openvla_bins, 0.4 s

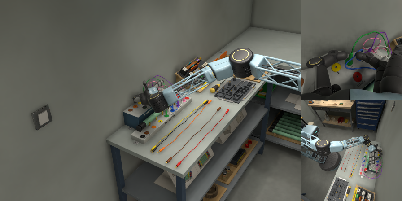R -40 -39 1918, -28 -18 94, 91 -37 20, 22, tips 0 -24 158, 30 123 159, 0 21 160, -30 125 157. Base. Camera 1099, -7 -85 -52

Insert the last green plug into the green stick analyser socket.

127 128 128 128 128 128 28 128 130 128 128 128 128 128 126 128 128 128 128 128 128 128
